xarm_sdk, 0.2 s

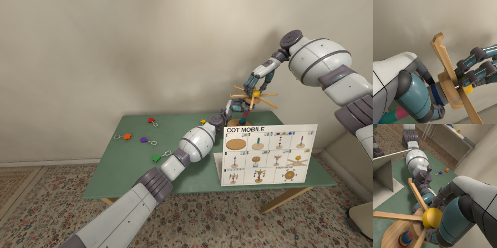R 848 -417 297, 0 0 -100, -18 98 0, 45, tips 20 25 153, 34 90 155, 9 90 154. L 846 -406 214, 1 -99 14, -100 -1 0, 30, tips 22 -24 153, 22 -92 155, 9 -56 78. Base. Head -2 43. Camera 229 -4 644, 73 -3 -69, -4 -100 0
right.set_servo_cartesian([847.7, -416.7, 296.7, 179.8, 0.1, -169.9])
right.set_gripper_position(321)
right.move_thumb(20.5, 24.8, 152.7)
right.move_index(34.0, 90.0, 154.6)
right.move_middle(9.1, 90.3, 153.5)
left.set_servo_cartesian([845.8, -405.9, 214.3, -1.9, -82.1, 92.4])
left.set_gripper_position(215)
left.move_thumb(21.5, -23.7, 153.2)
left.move_index(22.0, -92.4, 154.6)
left.move_middle(8.7, -56.0, 78.2)
base.move(0.0, 0.0, 0.0)
head.move(-2.4, 43.3)

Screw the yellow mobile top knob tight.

right.set_servo_cartesian([846.7, -416.6, 297.8, 179.7, 0.1, -178.4])
right.set_gripper_position(214)
right.move_thumb(21.8, 32.6, 151.6)
right.move_index(33.3, 84.5, 153.6)
right.move_middle(9.1, 87.2, 153.3)
left.set_servo_cartesian([844.6, -406.1, 215.0, -2.4, -82.2, 92.8])
left.set_gripper_position(105)
left.move_thumb(21.5, -31.6, 151.9)
left.move_index(22.8, -81.7, 153.3)
left.move_middle(8.7, -55.6, 78.6)
base.move(-0.1, -0.1, 0.0)
